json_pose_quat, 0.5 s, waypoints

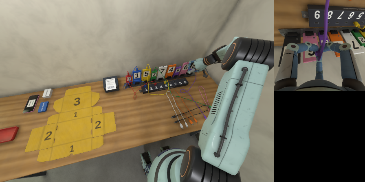R 546 -366 918, 43 21 -88, 36 85 38, 8, tips 0 -12 131, 9 5 130, -12 7 131. Base. Camera 43 192 1509, 56 -14 -82, -24 -97 0
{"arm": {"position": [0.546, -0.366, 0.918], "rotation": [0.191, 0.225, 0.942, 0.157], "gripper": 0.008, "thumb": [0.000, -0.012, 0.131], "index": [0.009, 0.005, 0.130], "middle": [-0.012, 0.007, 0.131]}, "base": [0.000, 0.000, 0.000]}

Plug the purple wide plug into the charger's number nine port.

{"arm": {"position": [0.533, -0.359, 0.868], "rotation": [-0.044, 0.258, 0.965, -0.005], "gripper": 0.000, "thumb": [0.000, -0.005, 0.127], "index": [0.000, 0.001, 0.124], "middle": [0.001, 0.000, 0.121]}}
